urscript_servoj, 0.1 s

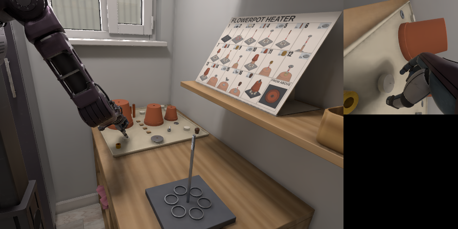R joints -14 26 8 84 2 -32 -5, 367 -425 826, 3 -47 -88, 100 5 0, 34, tips 12 7 104, 12 71 105, 5 37 62, -8 34 56, -18 33 50. Torso joints 851. Base. Camera -616 -311 1319, 87 -32 -37, -33 -94 5
servoj([-0.2486, 0.4512, 0.1339, 1.4579, 0.0320, -0.5639, -0.0955])
rq_move(147)
set_thumb([0.012, 0.007, 0.104])
set_index([0.012, 0.071, 0.105])
set_middle([0.005, 0.037, 0.062])
set_ring([-0.008, 0.034, 0.056])
set_little([-0.018, 0.033, 0.050])
set_torso([0.851])
set_base([0.000, 0.000, 0.0000])

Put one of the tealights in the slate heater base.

servoj([-0.2232, 0.4337, 0.1264, 1.3839, 0.0136, -0.5100, -0.0979])
rq_move(148)
set_middle([0.005, 0.037, 0.061])
set_base([0.000, 0.000, 0.0001])
